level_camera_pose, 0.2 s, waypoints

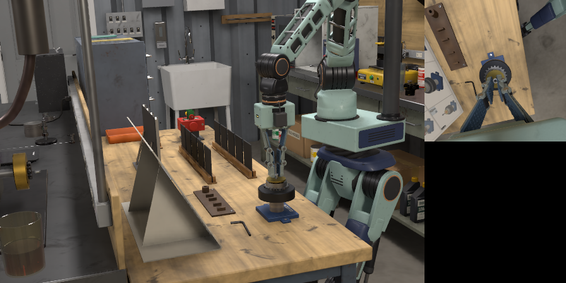R 151 449 1440, 0 100 0, 97 0 26, 11. Base. Camera 1419, -1 24 97, 100 5 0
R538612610500600500597500526011 B500500500

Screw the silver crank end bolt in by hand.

R538612609500600500598500480008
